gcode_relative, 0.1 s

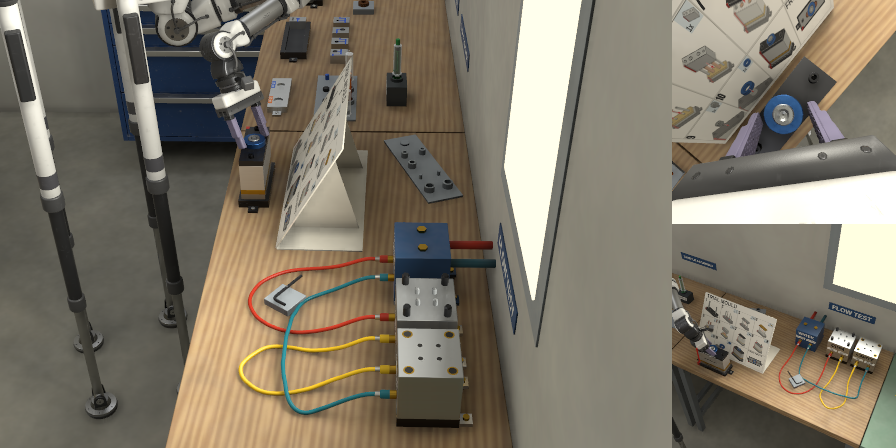R 329 -388 141, 21 -37 -91, -87 -50 1, 64. Base. Camera -66 -2181 1230, 25 76 -59, 95 -32 -1

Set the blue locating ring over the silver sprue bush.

G91 G1 X0.1 Y0.1 Z4.5 A0.0 B0.0 C0.0 S64.1
